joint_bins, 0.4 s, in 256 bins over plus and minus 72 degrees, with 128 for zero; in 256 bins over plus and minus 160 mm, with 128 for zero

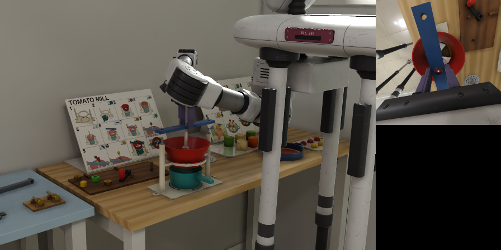R joints -92 106 68 136 63 92 43, 526 98 229, 0 -1 -100, 100 -2 0, 32. Torso joints 686. Base. Camera -654 1184 622, 71 -66 -24, -68 -74 1

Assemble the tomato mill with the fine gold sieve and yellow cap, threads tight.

128 125 136 131 136 124 127 0 128 128 128 128
